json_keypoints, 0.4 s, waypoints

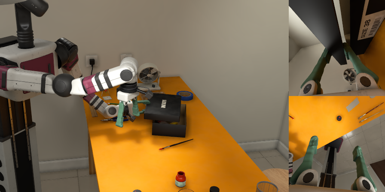R 535 50 1102, 0 0 -100, 0 -100 0, 100. L 299 586 881, 59 81 0, 0 0 -100, 31. Camera 1253 -1008 1761, -48 78 -40, 84 53 3
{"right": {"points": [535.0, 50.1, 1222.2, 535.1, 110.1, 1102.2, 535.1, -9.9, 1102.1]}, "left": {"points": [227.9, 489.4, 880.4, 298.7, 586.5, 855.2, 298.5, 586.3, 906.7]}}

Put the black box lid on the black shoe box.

{"right": {"points": [535.0, 49.8, 1222.1, 534.9, 109.8, 1102.2, 535.0, -10.2, 1102.1]}, "left": {"points": [242.1, 507.6, 879.1, 311.2, 605.8, 854.9, 311.1, 605.6, 904.1]}}
